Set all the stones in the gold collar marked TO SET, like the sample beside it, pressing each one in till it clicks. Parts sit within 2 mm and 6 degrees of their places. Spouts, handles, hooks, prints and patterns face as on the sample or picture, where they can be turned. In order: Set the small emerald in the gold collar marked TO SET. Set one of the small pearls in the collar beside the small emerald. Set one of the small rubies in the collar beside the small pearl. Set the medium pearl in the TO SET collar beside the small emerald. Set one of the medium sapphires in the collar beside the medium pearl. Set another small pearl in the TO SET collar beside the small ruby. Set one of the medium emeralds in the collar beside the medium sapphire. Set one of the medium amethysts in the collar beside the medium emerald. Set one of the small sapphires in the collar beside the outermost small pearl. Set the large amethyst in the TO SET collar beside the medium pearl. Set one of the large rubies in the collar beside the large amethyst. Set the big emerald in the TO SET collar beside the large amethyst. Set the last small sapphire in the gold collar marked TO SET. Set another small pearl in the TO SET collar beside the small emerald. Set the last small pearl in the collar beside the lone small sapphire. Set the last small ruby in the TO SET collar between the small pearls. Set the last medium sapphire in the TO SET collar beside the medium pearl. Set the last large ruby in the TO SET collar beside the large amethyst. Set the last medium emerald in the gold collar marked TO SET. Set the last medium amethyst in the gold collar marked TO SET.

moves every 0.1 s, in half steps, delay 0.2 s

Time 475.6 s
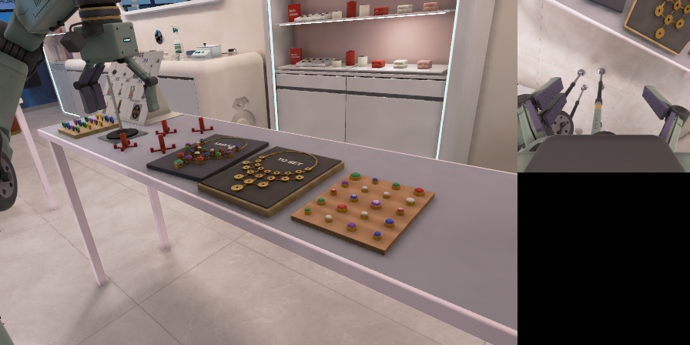C524 R432532407500600500594500465120e361503452

hold
B499498500
B498494500
B496489500
B494483500
B491477499
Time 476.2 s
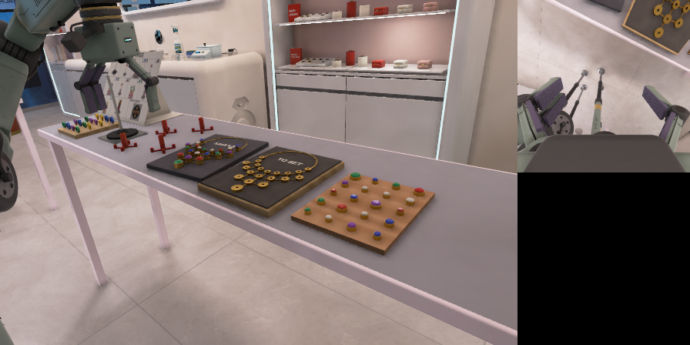C524 R433532406500600500594500465120e362503451

B490472499
B488468500
B487465500
B486462499
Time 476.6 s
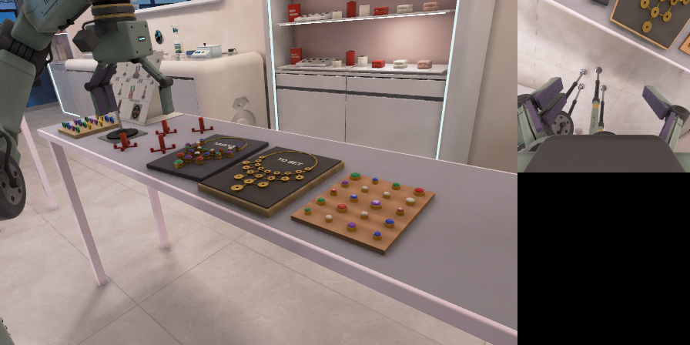C524 R442532398500600500594500465120e369503445

B485460499
B484458499
B485458500
B485458500
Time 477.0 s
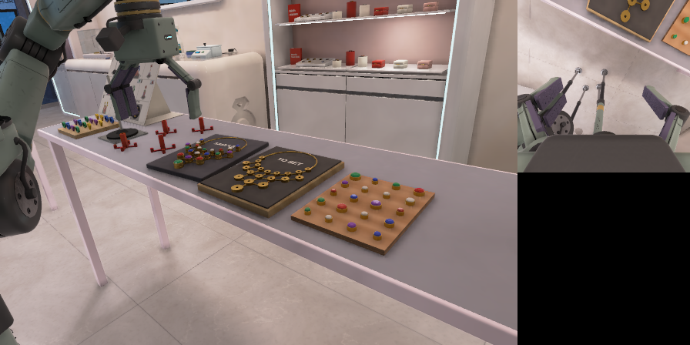C524 R456532386500600500594500465120e383503433

B485460499
B485461499
B486463499
B488467500
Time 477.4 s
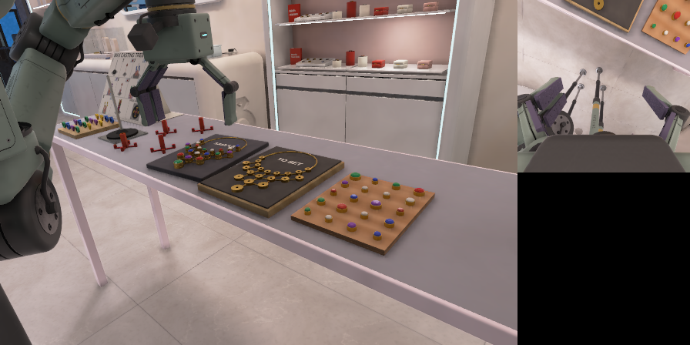C524 R470532374500600500594500465120e397503421

B490472500
B491476500
B493481499
B495486499
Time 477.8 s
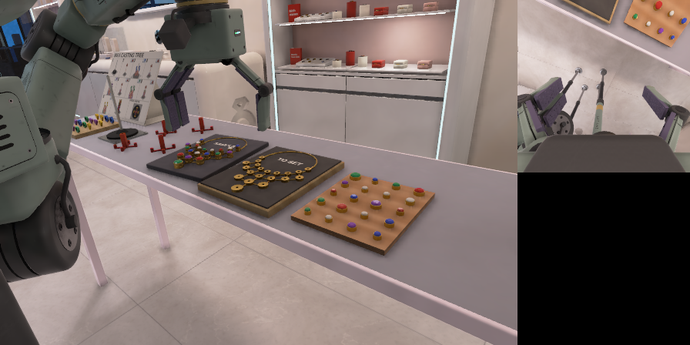C524 R483532363500600500594500465120e411503409

B497493500
hold
hold
hold
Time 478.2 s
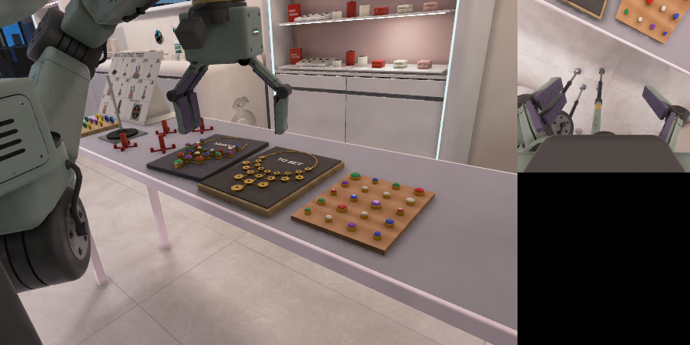C524 R486532360500600500593500465120e415503406

hold
hold
R500502513500502500460
R503506530500506500460
R504510549500510500460
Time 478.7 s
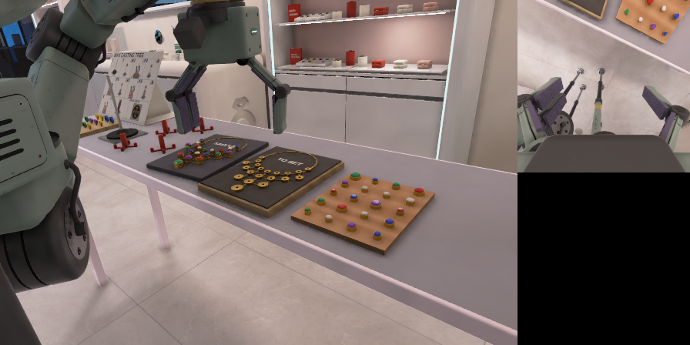C524 R486532361500600500593500465120e414503406

R506514564500512500460
R506518581500512500460e485540517
R506520595502512501460e467520503
R507520602502512501460e459502493
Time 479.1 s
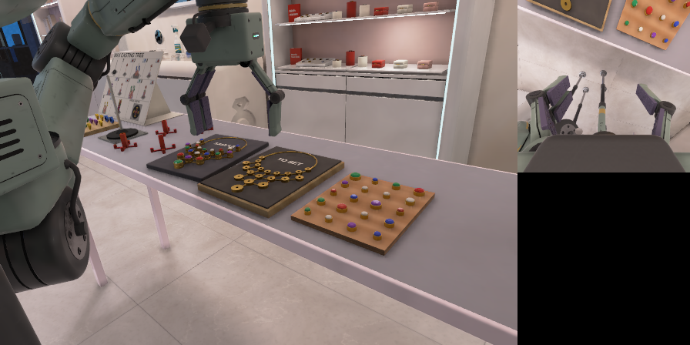C524 R487534370500600499591500458100e413509410

R507520602503512499460e466500492
R507520602503512499460e479508498
R508522605501512498463e484502496
R508520600501512498500e492502498
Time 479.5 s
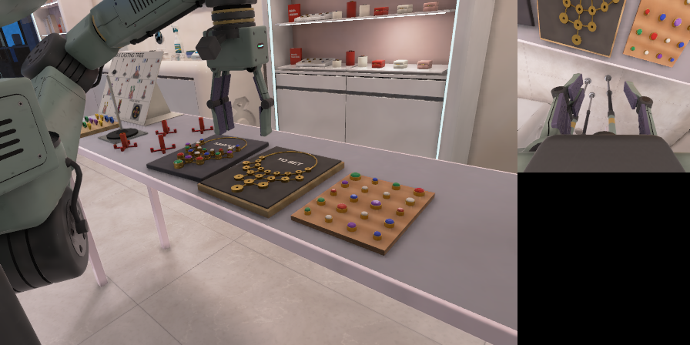C524 R488538391500600499587500450063e407512410

R507520602503512499500
R508520600503512499500e512518511
R508520603503512499500e510498503
R507520602503512499500e514496503
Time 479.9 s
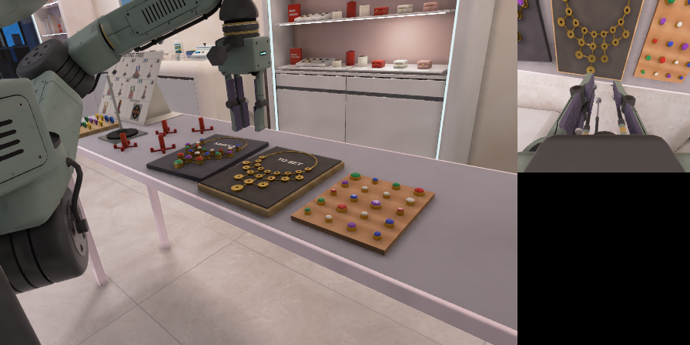C524 R490543413500600499582499443027e406515410

R508518596503512499500e521508508
R507518584503510499500e524512510
R506514568503508499500
R504508545
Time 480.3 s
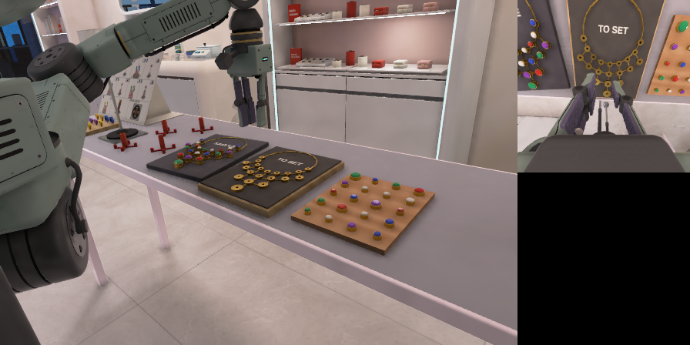C524 R491547434500600499576499436026e409516412

R503504530
R502502514502500501500
R502500505
hold
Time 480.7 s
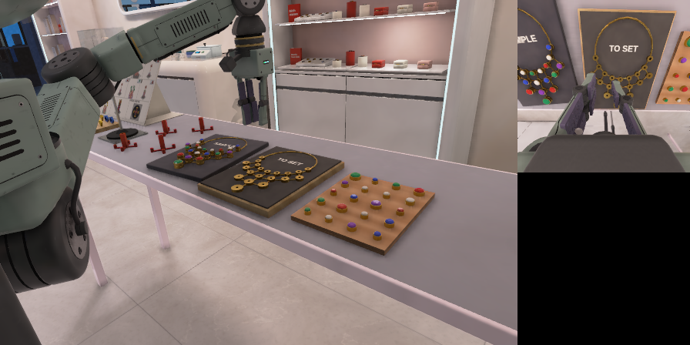C524 R492550445500600499574499433026e413518413

hold
hold
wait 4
R505502485500494500496
R511506470500486500500
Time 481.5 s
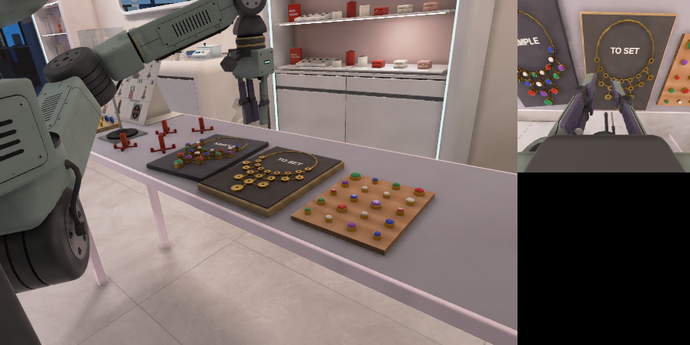C524 R492550446500600500574500433026e413518413

R518510451500476500500
R524514434500470500500
R530518414500468500500
R535520404498468499500
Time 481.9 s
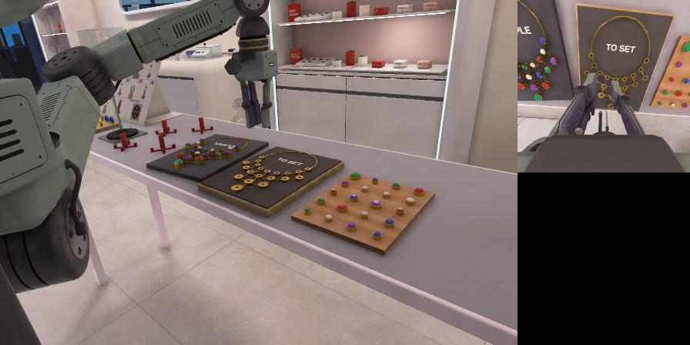C524 R495551438500600500582500443022e413517413

R536522397498468499500
R537522396498468499500
R538520398498468499500
R539522396498468499500
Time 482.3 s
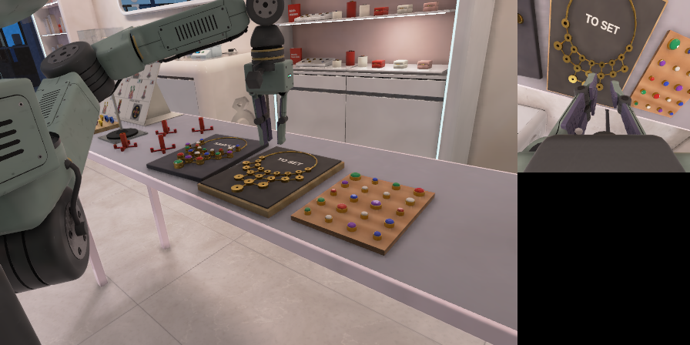C524 R501555420500600500592500461022e414515412

R536528402500468500500e544504506
R533534409498470499500e545512509
R525542432498474499500e535510506
R515544458498482499500e524522510
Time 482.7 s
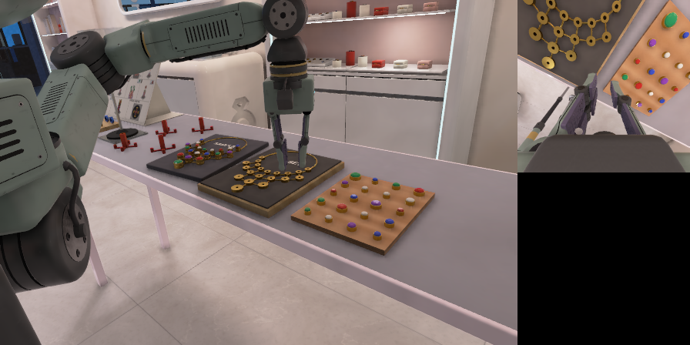C524 R509560398500600501599501484022e421512412

R508536479498490499500e515536514
R504526493e509536513
R500512500
R500504500
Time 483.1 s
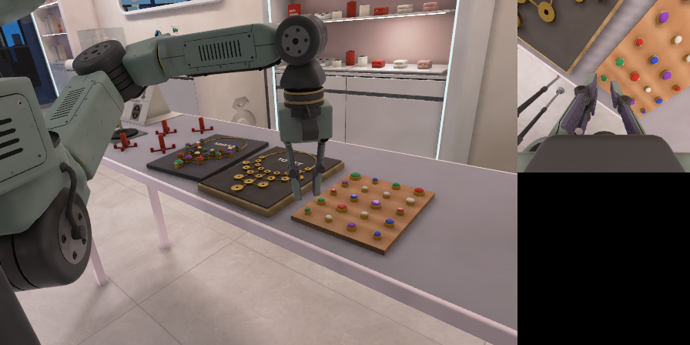C524 R513569388500600500600500498022e427517414

hold
hold
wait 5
R500514500
R500526500
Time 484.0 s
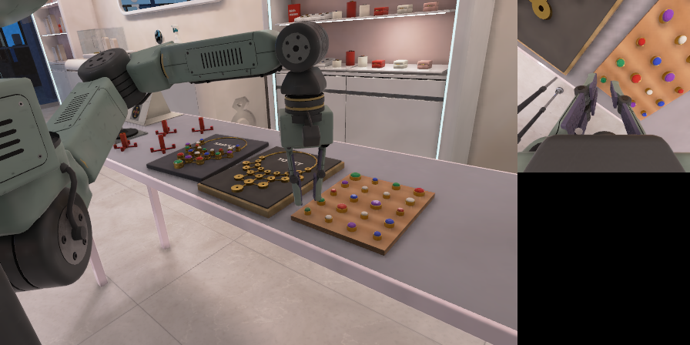C524 R513571388500600500600500499022e428519415

R500530500
R500526500
R498520499
R500514500
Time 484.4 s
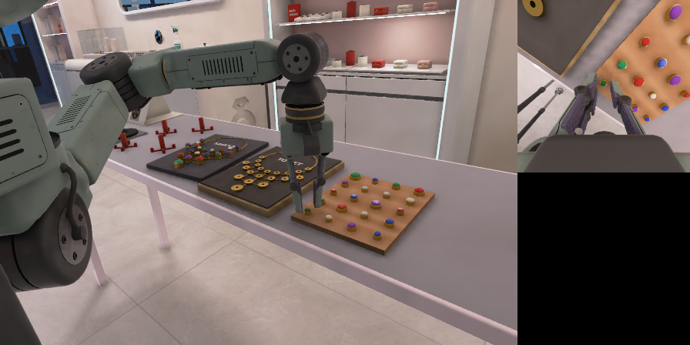C524 R513575388500600500600500499022e428521416

hold
hold
R500500500500500500478
hold
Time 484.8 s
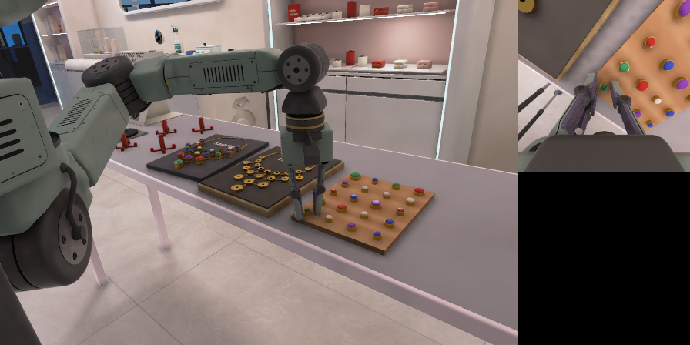C524 R513578388500600500600500499022e428523416

hold
hold
hold
hold
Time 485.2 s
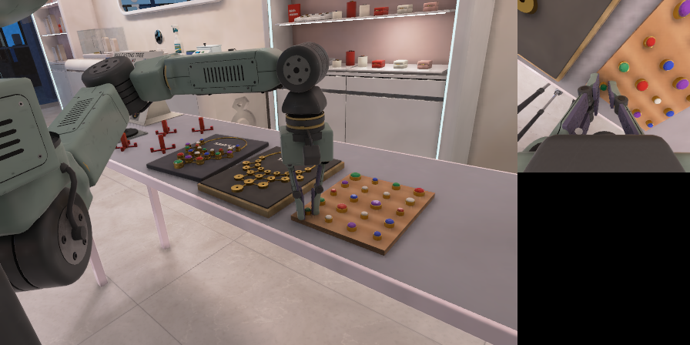C524 R513578388500600500600500499012e428523416

hold
hold
R500498500
R500492500
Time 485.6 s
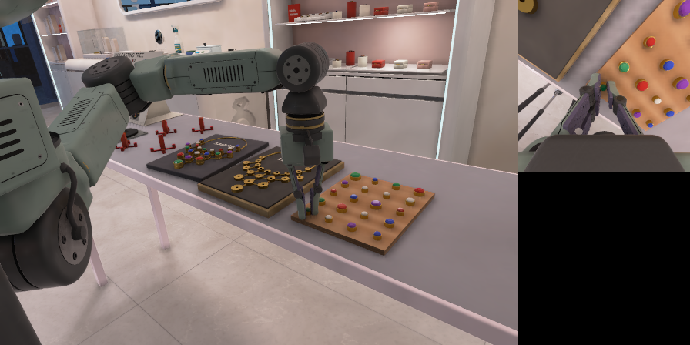C524 R513578388500600500600500499011e428523416

R500482500
R497468505
R495456515
R485454539
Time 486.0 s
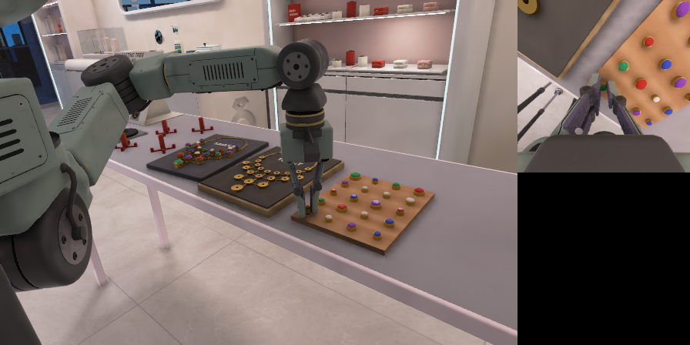C524 R513576388500600500600500499010e427522416

R476460562
R468476576
R465488583
R465498587
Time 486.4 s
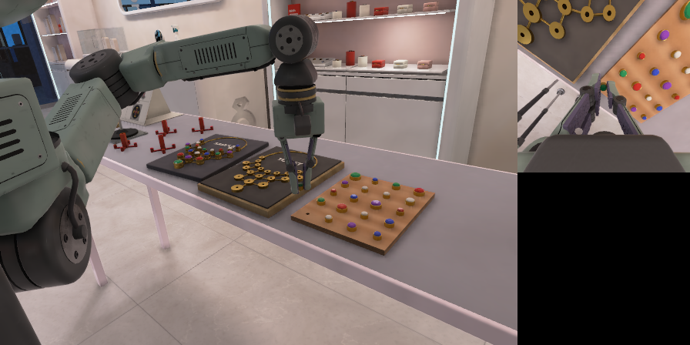C524 R509566398500600500600500499010e420520415

R464500589
R466502586
R467502582
R472506569
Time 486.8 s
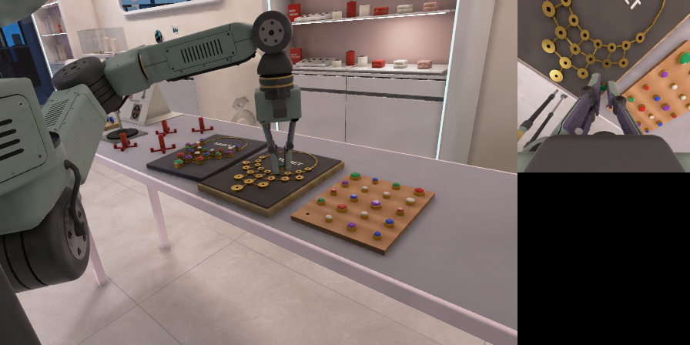C524 R502566416500600499600500499010e412523415

R479508550
R487512529
R495514513
R500510504
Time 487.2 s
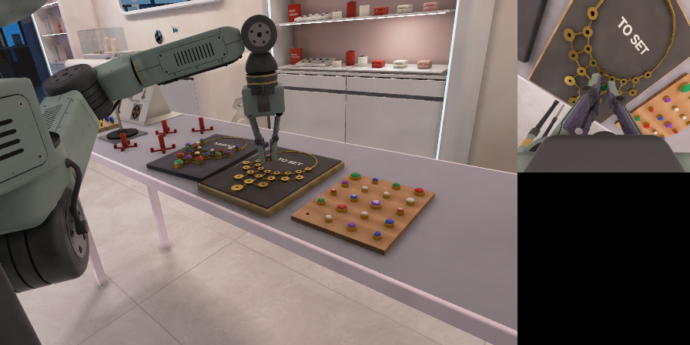C524 R496567429500600499600500499010e409525415

hold
R500500500
hold
R500502500
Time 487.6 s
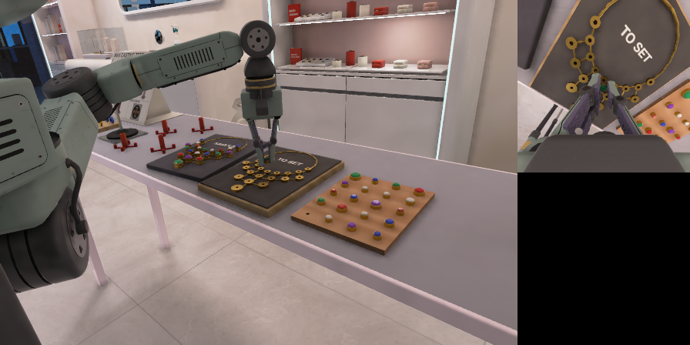C524 R496569431500600500600500499010e409526415

R500512500
R500522500
R500524500
R501516498
R500510500
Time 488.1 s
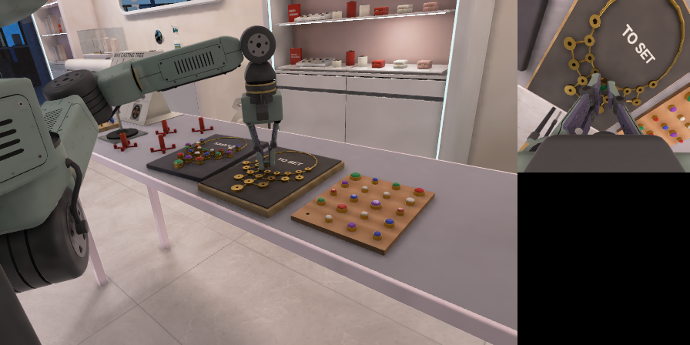C524 R496572431500600500600500499010e408528416

R500506500
R500504500
hold
hold
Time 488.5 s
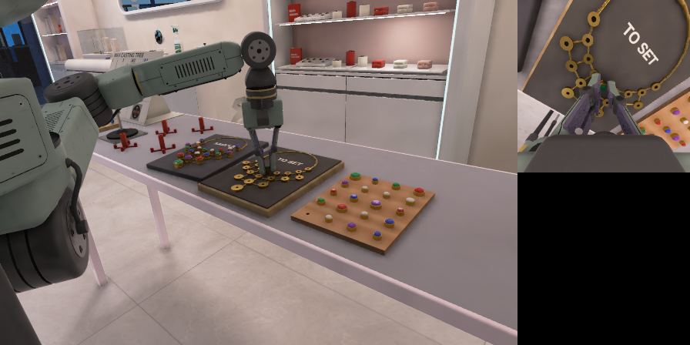C524 R496574431500600500600500499010e408528416

R500506500
R500512500
R500516500
R500520500
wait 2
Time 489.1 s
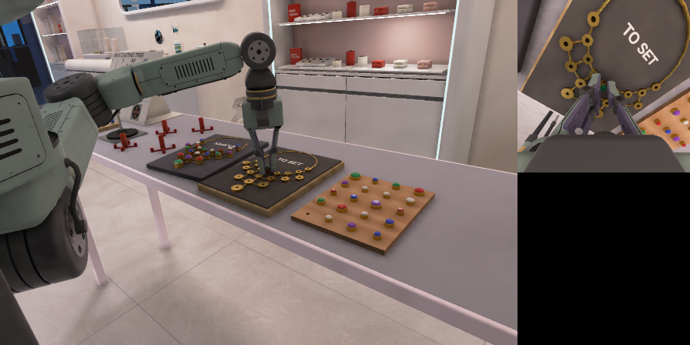C524 R496574431500600500600500499010e408529416

hold
R498510499
R498502499
R500498500
R500496500
hold
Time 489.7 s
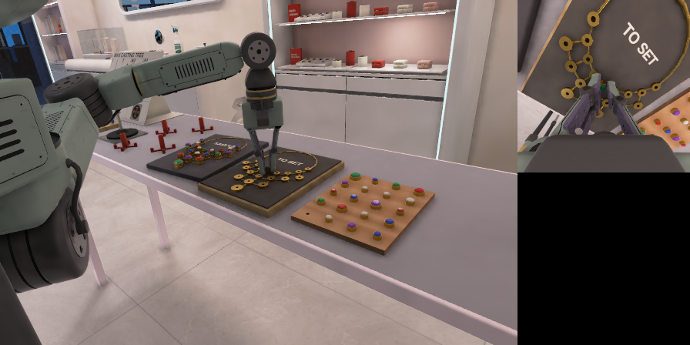C524 R496574431500600500600500499010e408529416

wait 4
R498496499500500500510
R498496499500500500507
hold
hold
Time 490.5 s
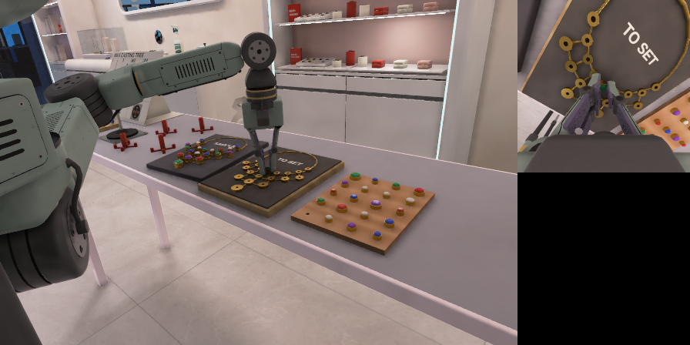C524 R496574431500600500600500499011e408529416

R502496501
R502486501
R513476493
R531472482
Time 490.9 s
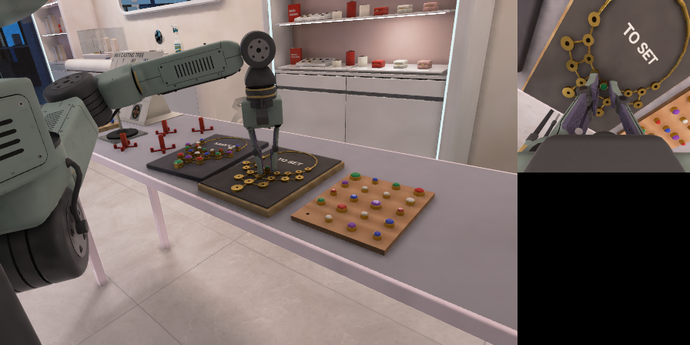C524 R496573431500600500600500499017e408528416

R553476471500500500505
R574484461
R588494455
R591498452
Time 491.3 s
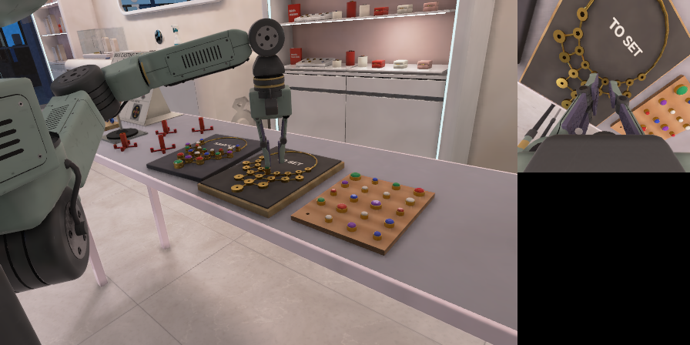C524 R502568427500600500600500499018e414525416

R592500450
R591500449
R589502453
R586504454
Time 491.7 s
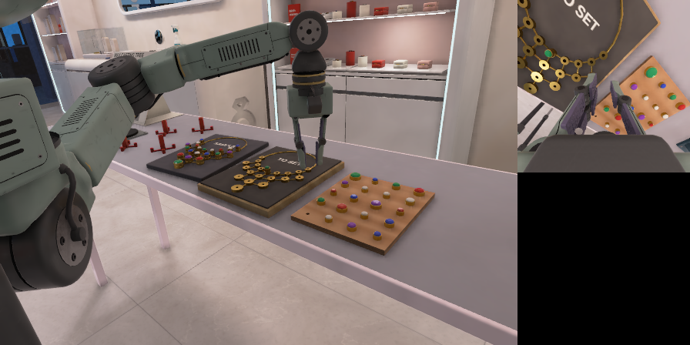C524 R524567416499600500600501499022e438522415

R574512461
R557524468
R534528481
R517526493
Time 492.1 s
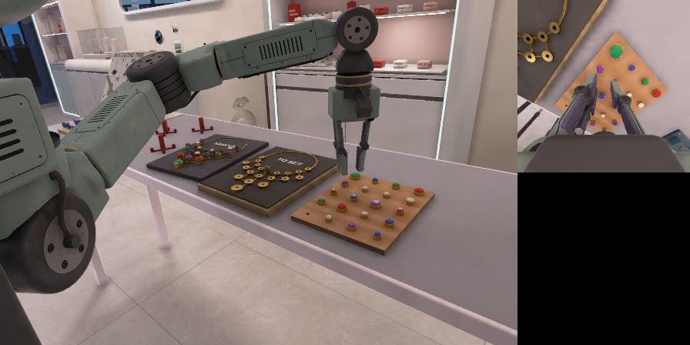C524 R540568407499600500600501499022e451522413

R504518500
hold
hold
hold
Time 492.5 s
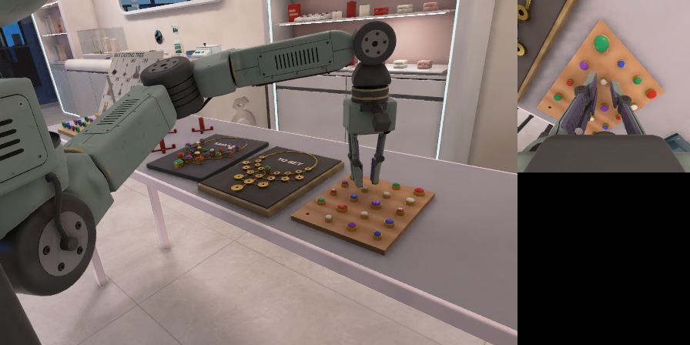C524 R544573405500600500600500499022e455525412

hold
R500512500
R501524498
R500524500
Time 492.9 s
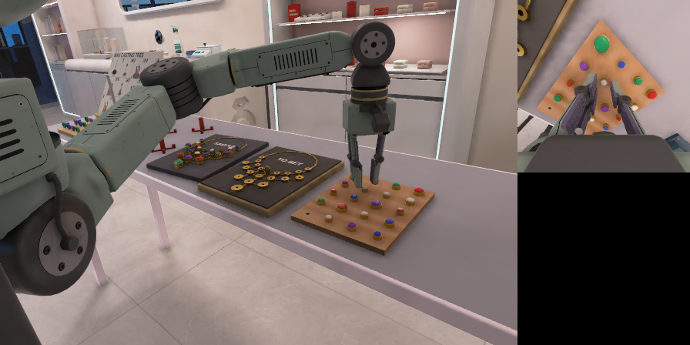C524 R544574405500600500600500499022e455525412

R500516500
R498508499
hold
R500500500
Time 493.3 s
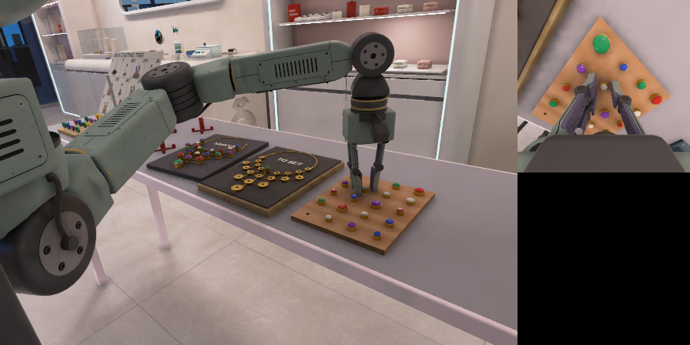C524 R544578405500600500600500499022e455527413

R500500500500500500478
hold
hold
hold
hold
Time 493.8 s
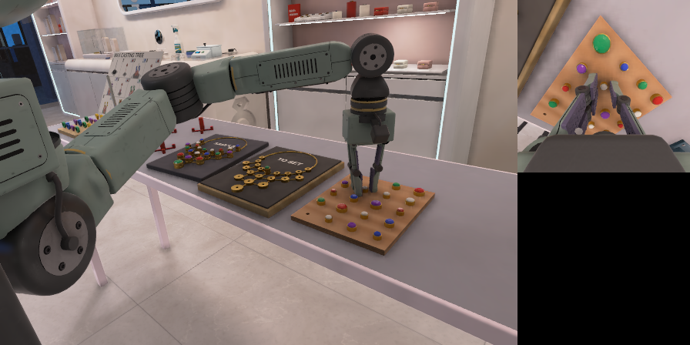C524 R544578405500600500600500499017e455527413

hold
hold
hold
R500498500
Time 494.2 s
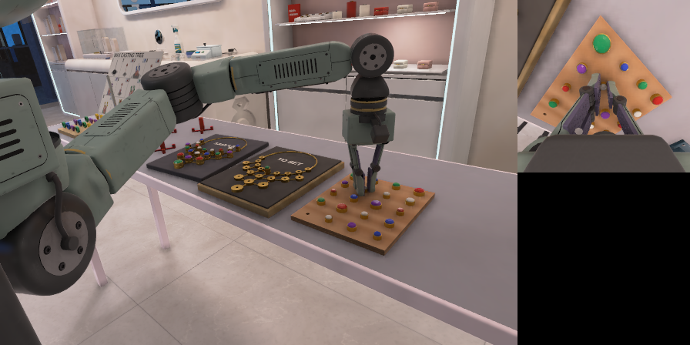C524 R544578405500600500600500499011e455527413

R500492500
R499482502
R494466504
R485454508
